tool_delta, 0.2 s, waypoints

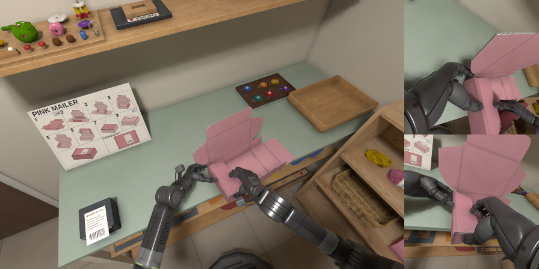R 94 748 300, -38 91 15, -7 -19 98, 65, tips 12 4 124, 21 84 126, 4 84 126, -13 80 122, -27 82 109. L 0 756 360, 90 39 20, 36 -38 -85, 83, tips 15 1 124, 21 -87 126, 4 -106 126, -12 -110 121, -27 -88 109. Base. Camera 1640, -4 80 60, 100 4 0

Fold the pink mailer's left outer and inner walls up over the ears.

R501500500500500500497t503503500i500500500m500500500r500500500l500500500 L499502503500500500498t500501500i499506500m500500500 B500500500
